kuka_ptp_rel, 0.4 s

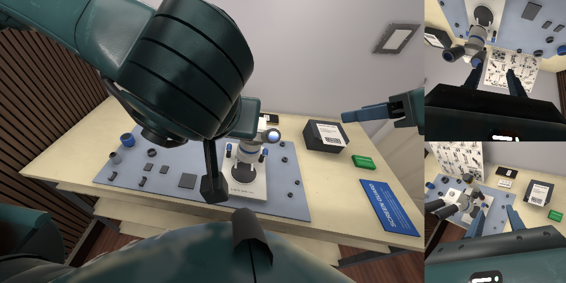R joints 110 81 -84 135 -89 65 -152, 413 -227 1156, 61 36 -71, 51 -86 0, 48. L joints 121 21 -86 137 -97 96 114, 339 41 1145, 66 -2 -75, 2 100 0, 52. Torso joints 416. Base. Head 10 46. Camera 109 14 1345, 68 12 -72, 17 -99 0

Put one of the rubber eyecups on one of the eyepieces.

L: PTP_REL {A1 -4.23, A2 15.48, A3 -0.12, A4 3.50, A5 1.81, A6 -2.24, A7 -11.13}
